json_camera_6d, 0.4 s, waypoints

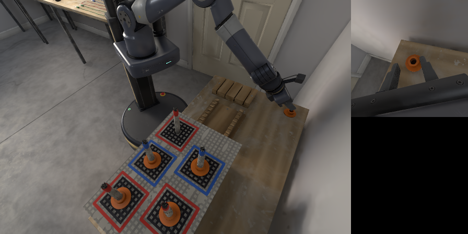R 486 -60 701, 76 43 48, -7 79 -60, 44. Base. Camera 609, -6 -61 -79
{"arm": {"position": [0.486, -0.060, 0.701], "rotation": [0.642, -0.429, -0.636, -0.066, 0.795, -0.603], "gripper": 0.044}, "base": [0.000, 0.000, 0.000]}

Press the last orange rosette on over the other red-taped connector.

{"arm": {"position": [0.513, -0.029, 0.729], "rotation": [0.645, -0.428, -0.633, -0.064, 0.795, -0.603], "gripper": 0.044}, "base": [0.000, 0.000, 0.000]}
